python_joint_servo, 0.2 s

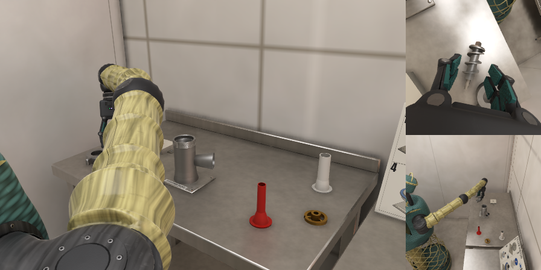R joints 98 -9 63 27 -54 -103 20, 918 112 81, -34 -7 -94, -24 97 1, 61. Torso joints 605. Base. Camera -162 -363 545, 92 14 -36, 14 -99 -3
arm.servo_j([1.710, -0.161, 1.097, 0.474, -0.940, -1.805, 0.342])
arm.gripper.move(0.061)
torso.move(0.605)
base.move(0.000, 0.000, 0.000)

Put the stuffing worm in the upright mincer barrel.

arm.servo_j([1.709, -0.128, 1.091, 0.554, -0.931, -1.769, 0.374])
